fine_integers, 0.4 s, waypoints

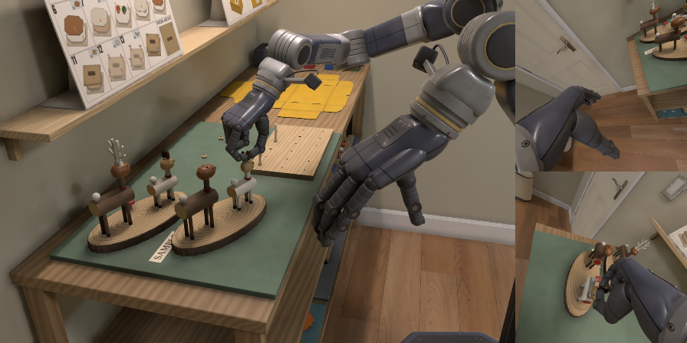R 552 -11 128, 6 4 -100, 76 65 7, 0, tips 18 36 106, 19 55 108, 6 45 65, -10 42 57, -22 41 52. L 374 380 233, 0 0 -100, -99 -17 0, 96, tips 15 12 123, 21 -106 124, 4 -106 125, -13 -107 122, -28 -104 102. Base. Camera 475 897 565, 5 -89 -45, -100 -4 -3
55201,-1084,12751,13040,28166,1022,0,1836,3612,10607,1863,5516,10808,635,4451,6459,-1024,4213,5745,-2166,4126,5222,37403,38040,23341,23972,-20240,18,9600,1508,1204,12307,2108,-10568,12423,401,-10621,12530,-1252,-10688,12155,-2813,-10438,10221,0,0,0

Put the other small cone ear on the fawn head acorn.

55129,-1072,12570,13047,28161,1024,52,1839,3990,10416,1915,5123,10609,634,4456,6455,-1054,4158,5722,-2128,4126,5210,37402,38055,23336,23977,-20246,10,9600,1508,1204,12307,2108,-10568,12423,401,-10621,12530,-1252,-10688,12155,-2813,-10438,10221,-5,23,-1
